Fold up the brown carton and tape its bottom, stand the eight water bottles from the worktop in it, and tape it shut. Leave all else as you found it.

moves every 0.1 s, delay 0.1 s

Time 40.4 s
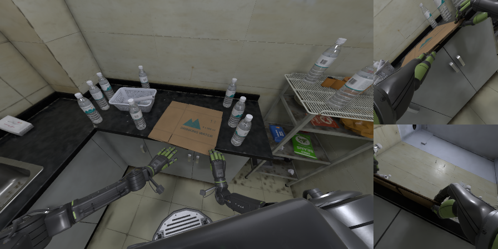C548 R536662340486519597497402519002t516545623i515561624m504562625r488552620l472559609e584624257 L471673325515596525450529418029t556396575i527357596m504347602r483357600l460377586e395608250 E487549

hold
hold
Rt502536477i492474488 L500499500
L500499501
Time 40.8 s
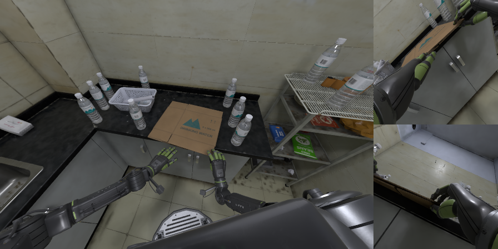C548 R536662340486519597498402518002t519544623i530560625m505561625r488554621l472559609e584624257 L471673325515596525450529418029t556396575i527357596m504347602r483357600l460377586e395608250 E487549

hold
Rt503532481i499478491m501490496r500501500 L501499500
Rt503535477i501477489m501489495
Ri502477490
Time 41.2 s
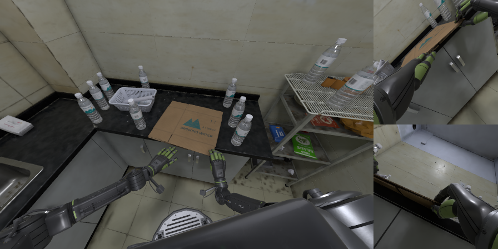C548 R536662340486519597497402519002t516545623i518561625m504562625r488554621l472559609e584624257 L472673325515596525450529418029t556396575i527357596m504347602r483357600l460377586e395608250 E487549

Rr500499500
R499499500498500501500t503535478i499476489r500498499
R499499499496500501500i493475488r500499499
R500498499493500502500
